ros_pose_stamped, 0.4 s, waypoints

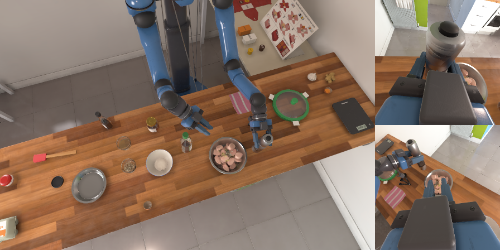R 733 -101 342, 58 58 -58, 70 -71 0, 20. L 845 161 203, 90 -16 -41, -18 -98 0, 55. Base. Camera 1026 -277 1214, -37 10 -92, 31 95 -2
right_pose: {position: {x: 0.7334, y: -0.1011, z: 0.3421}, orientation: {x: -0.821, y: -0.338, z: -0.425, w: 0.176}}
right_gripper: {position: 0.0204}
left_pose: {position: {x: 0.8454, y: 0.1613, z: 0.2032}, orientation: {x: 0.836, y: -0.075, z: 0.541, w: 0.048}}
left_gripper: {position: 0.0552}
base: {forward: 0.0000, left: 0.0000, turn_left: 0.000}

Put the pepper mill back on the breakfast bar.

right_pose: {position: {x: 0.6849, y: -0.1907, z: 0.2925}, orientation: {x: -0.863, y: -0.222, z: -0.439, w: 0.119}}
right_gripper: {position: 0.0892}
left_pose: {position: {x: 0.8789, y: 0.2596, z: 0.1791}, orientation: {x: 0.831, y: -0.016, z: 0.556, w: 0.011}}
left_gripper: {position: 0.0454}
base: {forward: 0.0000, left: -0.0001, turn_left: 0.000}
